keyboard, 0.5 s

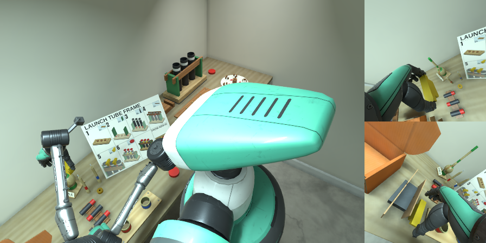R -374 983 333, 0 100 1, -79 0 61, 95, tips 15 -8 124, 21 102 125, 4 102 125, -13 103 121, -28 102 104. L -481 699 526, 3 100 -1, 88 -4 -47, 78, tips 15 -3 125, 21 -98 127, 4 -96 125, -12 -92 122, -28 -93 108. Base. Camera 1057, -5 70 71, 100 6 0

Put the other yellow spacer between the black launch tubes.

R> f6 w1 L> x15
